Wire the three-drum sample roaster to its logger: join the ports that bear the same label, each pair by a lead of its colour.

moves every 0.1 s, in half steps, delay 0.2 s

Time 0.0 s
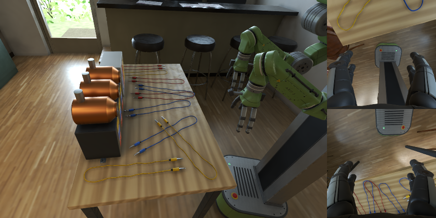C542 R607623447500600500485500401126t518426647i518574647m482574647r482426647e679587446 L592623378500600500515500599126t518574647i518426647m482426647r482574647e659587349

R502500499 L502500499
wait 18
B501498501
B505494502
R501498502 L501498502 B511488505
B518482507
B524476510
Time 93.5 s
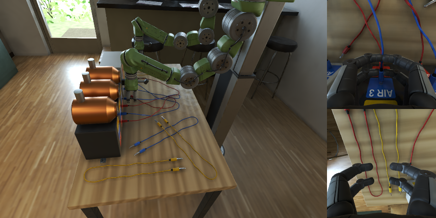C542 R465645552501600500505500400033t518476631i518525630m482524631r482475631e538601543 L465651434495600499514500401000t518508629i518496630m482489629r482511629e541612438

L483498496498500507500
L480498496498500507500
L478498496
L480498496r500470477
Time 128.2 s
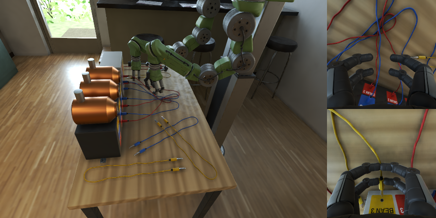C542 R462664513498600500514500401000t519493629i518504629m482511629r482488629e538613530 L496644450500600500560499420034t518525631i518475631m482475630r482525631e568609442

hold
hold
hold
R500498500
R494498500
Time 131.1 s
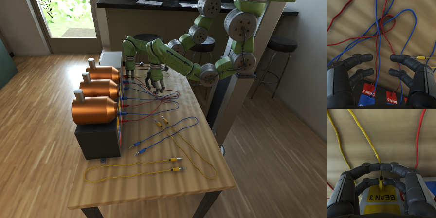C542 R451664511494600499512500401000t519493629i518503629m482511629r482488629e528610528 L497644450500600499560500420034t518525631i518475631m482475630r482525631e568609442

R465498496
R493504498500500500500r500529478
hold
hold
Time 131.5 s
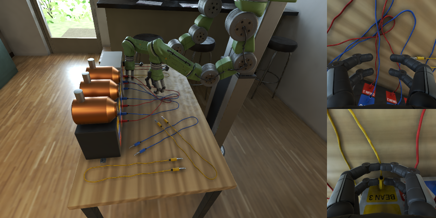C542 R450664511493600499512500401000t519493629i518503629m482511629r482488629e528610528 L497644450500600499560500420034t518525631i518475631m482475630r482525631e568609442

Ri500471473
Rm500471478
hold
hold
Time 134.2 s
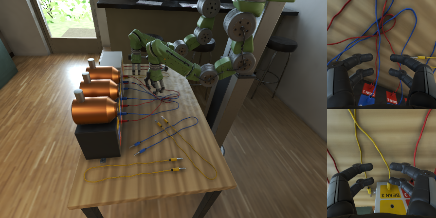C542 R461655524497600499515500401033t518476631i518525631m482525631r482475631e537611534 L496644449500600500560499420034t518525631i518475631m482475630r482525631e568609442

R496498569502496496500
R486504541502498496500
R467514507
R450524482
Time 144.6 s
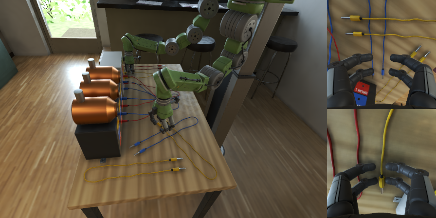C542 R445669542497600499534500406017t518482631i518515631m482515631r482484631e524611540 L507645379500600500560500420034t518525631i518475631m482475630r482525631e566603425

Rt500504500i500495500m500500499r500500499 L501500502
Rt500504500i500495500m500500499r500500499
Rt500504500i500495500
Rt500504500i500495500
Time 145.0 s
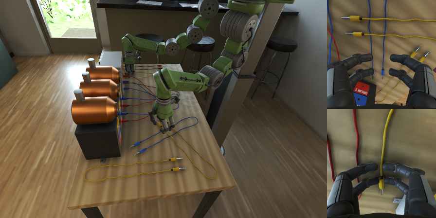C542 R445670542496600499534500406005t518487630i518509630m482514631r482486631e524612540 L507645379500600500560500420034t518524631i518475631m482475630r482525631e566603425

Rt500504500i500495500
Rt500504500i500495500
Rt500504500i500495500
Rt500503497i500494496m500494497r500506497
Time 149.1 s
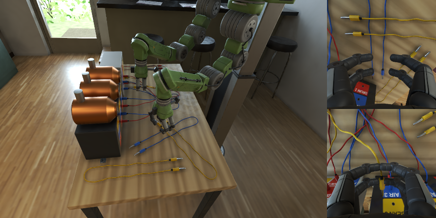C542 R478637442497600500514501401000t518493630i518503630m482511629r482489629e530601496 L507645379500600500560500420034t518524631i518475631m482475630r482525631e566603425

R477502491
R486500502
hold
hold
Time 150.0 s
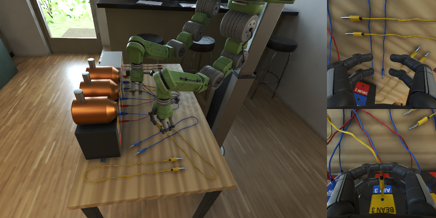C542 R473638435496600500513500401000t518493630i518503630m482511629r482489629e526596489 L507645379500600500560500420034t518525631i518475631m482475630r482525631e566603425

hold
hold
hold
hold
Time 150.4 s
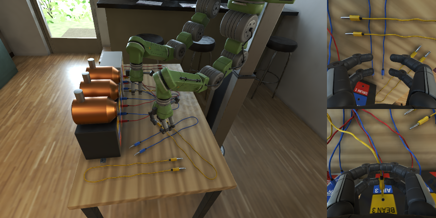C542 R473638435496600500513500401000t518493630i518503630m482511629r482489629e526596490 L507645379500600500560500420034t518525631i518475631m482475630r482525631e566603425

R498496501
R496496501
R493496501499500498500
R492496499
R492494499
R492496499
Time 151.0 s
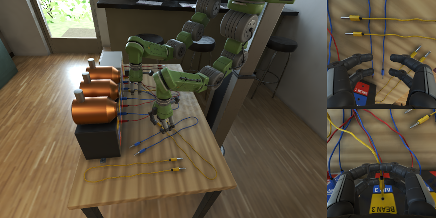C542 R472638435497600500513500401000t518493630i518503630m482511629r482489629e525595489 L507645379500600500560500420034t518524631i518475631m482475630r482525631e566603425

R490496501
R490496501
R491498502
R491496502
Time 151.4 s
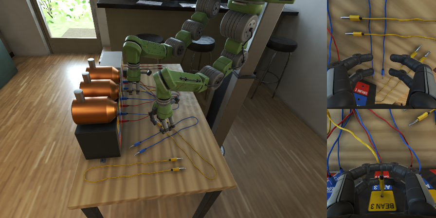C542 R469637434497600499513500401000t518493630i518503630m482511629r482489629e524593488 L507645379500600500560500420034t518524631i518475631m482475630r482525631e566603425

R492496499498500501500
R492498499
R490498501498500504500m500470476
R489498502500500506500
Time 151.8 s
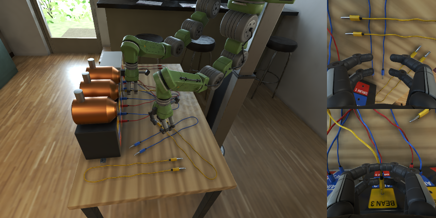C542 R467637434497600499513500401000t518493630i518503630m482511629r482489629e522591488 L507645379500600500560500420034t518525631i518475631m482475630r482525631e566603425

R486498502499500508500
R486498499498500507500
R487498500498500507500
R484496500498498507500
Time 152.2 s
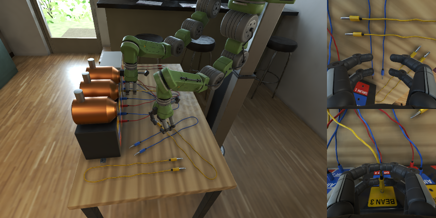C542 R465637434494600499513500401000t518493630i518503630m482511629r482489629e522591488 L508645379500600500560500420034t518525631i518475631m482475630r482525631e566603425

R482496500500498506500
R477496501
R473496499500500503500
R470494499
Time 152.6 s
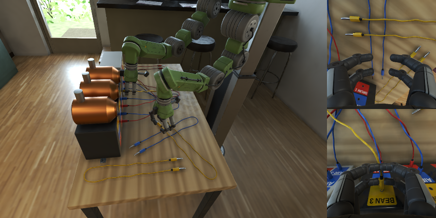C542 R464638433491600498513499401000t518493630i518503630m482511629r482489629e522592488 L508644379500600500560500420034t518525631i518475631m482475630r482525631e566603425

R467494499
R463496500
R473498499
R473496499
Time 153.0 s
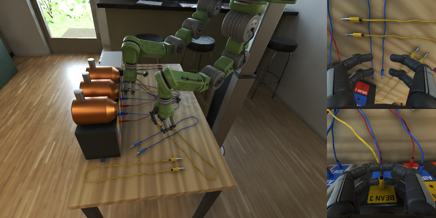C542 R462638433490599498513499401000t518493630i518503630m482511629r482488629e521590488 L508644379500600500560500420034t518525631i518475631m482475630r482525631e566603425

R472496501
hold
hold
hold
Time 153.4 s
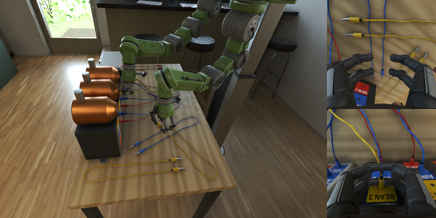C542 R461638433490599498513499401000t518493630i518503630m482511629r482488629e520589487 L509644379500600500560500420034t518524631i518475631m482475630r482525631e566603425

hold
R489496502
R503496503
R504498505r500531476
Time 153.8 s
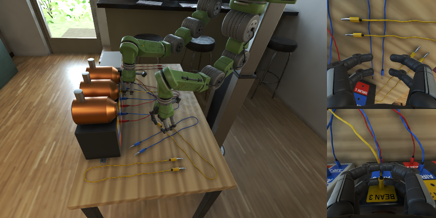C542 R461638433490599498513499401000t518493630i518503630m482510629r482488629e520589487 L508644379500600500560500420034t518525631i518475631m482475630r482525631e566603425

hold
hold
hold
Ri500471473r500530476
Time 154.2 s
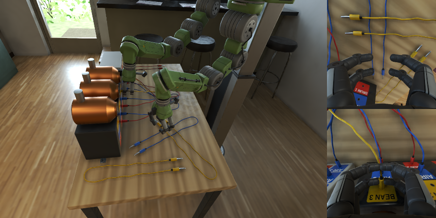C542 R461638433490599498513499401000t518493630i518503630m482511629r482488629e522591488 L507645379500600500560500420034t518525631i518475631m482475630r482525631e565603425

R500498503t500512490i500481483m500479485r500522485
Rt500497498i500502496m500497496r500504496
R500496503t500485501i500519501m500512501r500489501
R508490503t500482502i500523501m500514501r500486501
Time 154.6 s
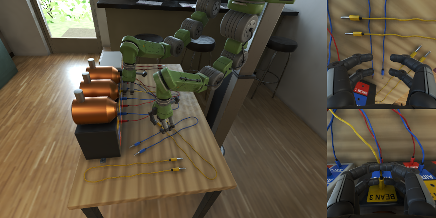C542 R462638433490599498513499401000t518493630i518503630m482511629r482488629e522591488 L507645379500600500560500420034t518525631i518475631m482475630r482525631e566603425

R520478504t500484503i500521502m500515501r500485501
R539466509500502500500t500494501i500509501m500507501r500493501
R553458512500504500500m500502500r500499500
R559470523502516499500t500502499i500499500m500499500
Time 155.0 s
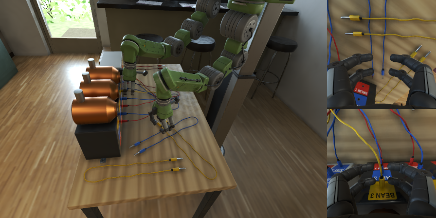C542 R463636433490599498513499401031t518476631i518523630m482523630r482477630e522592488 L507645379500600500560500420034t518525631i518475631m482475630r482525631e566603425

R557486533502530496500
R554504544502544496500i500499500m500499500
R550514552502552496500
R550518555500558494500
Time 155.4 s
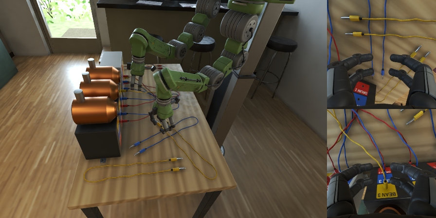C542 R475630438490600499498499400033t518476631i518525630m482525630r482475630e530599492 L508645379500600500560500420034t518525631i518475631m482475630r482525631e566603425

R548518556500558494500
R550518558500560494500
R548518556500558494500
R544518554499556496500
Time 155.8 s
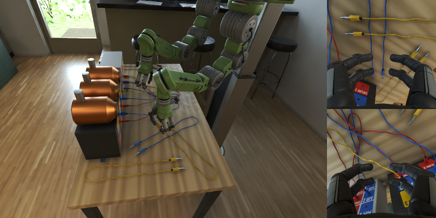C542 R485634449494600502459499409033t518476630i518525630m482525630r482475630e538601502 L507645379500600500560500420034t518525631i518475631m482475630r482525631e566603425

R540518553499552496500
R531514542500542497500
R522508529500528497500
R513504515499516498500
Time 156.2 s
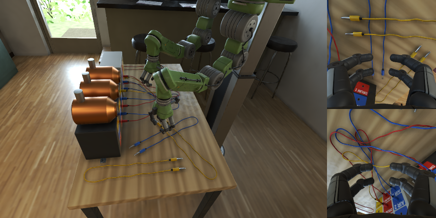C542 R494637460497600503428500431033t518476630i518525630m482525630r482475630e546603511 L507645379500600500560500420034t518525631i518475631m482475630r482525631e566603425

R508502509
R504500505500502500500
hold
R501500502
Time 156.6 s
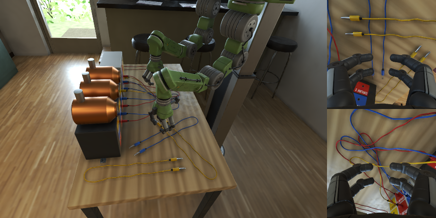C542 R496638463498600502421500439033t518476630i518525630m482525630r482475630e547603513 L507645379500600500560500420034t518524631i518475631m482475630r482525631e566603425

hold
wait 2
B500505500
B500514500
B499524500
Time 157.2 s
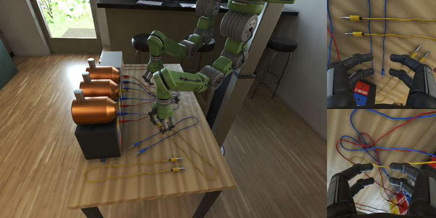C542 R496638463498600503421500439033t518476630i518525630m482525630r482475630e547603513 L507645379500600500560500420034t518525631i518475631m482475630r482525631e566603425

B499533500
B499542500
B499550500
B499555500
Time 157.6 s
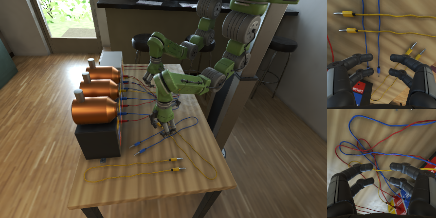C542 R497638453498600502421500439033t518476630i518525630m482525630r482475630e549603500 L509644369500600500560500420034t518524631i518475631m482475630r482525631e568603412

B499559500
B499561500
B499562499
B499561499
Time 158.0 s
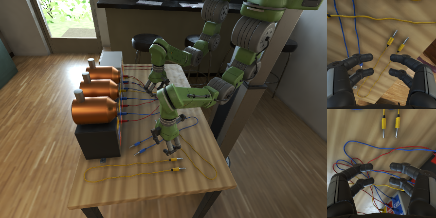C542 R501638429498600503421500439033t518476630i518525630m482525630r482475630e553603476 L512645346500600500560500420034t518525631i518475631m482475630r482525631e571603389

B499558500
B499553500
B499546500
B499539500
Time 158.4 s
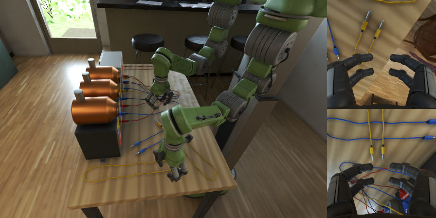C542 R505638404498600503421500439033t518476630i518525630m482525630r482475630e556603452 L516645321500600500560500420034t518525631i518475631m482475630r482525631e575603365

B499531500
B499521500
B500511500
hold
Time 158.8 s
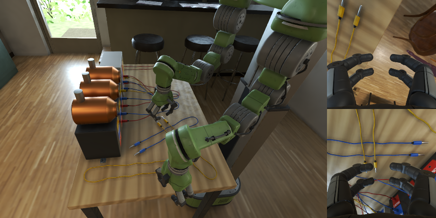C542 R507638389498600503421500439033t518476630i518525630m482525630r482475630e559603439 L518645306500600500559500420034t518525631i518475631m482475630r482525631e577603352

hold
hold
hold
hold
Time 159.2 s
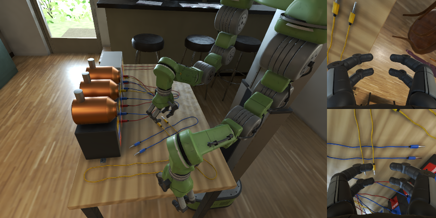C542 R507638389498600503421500439033t518476630i518525630m482525630r482475630e559603438 L518645305500600500559500420034t518524631i518475631m482475630r482525631e577603351

hold
hold
hold
hold
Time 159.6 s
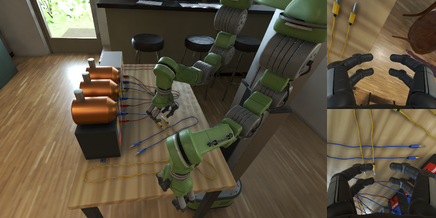C542 R507638388498600503421500439033t518476630i518525630m482525630r482475630e558603438 L518645305500600500560500420034t518525631i518475631m482475630r482525631e577603351

R508506509
R517516514
R532534522e528524526
R543550532e542528540
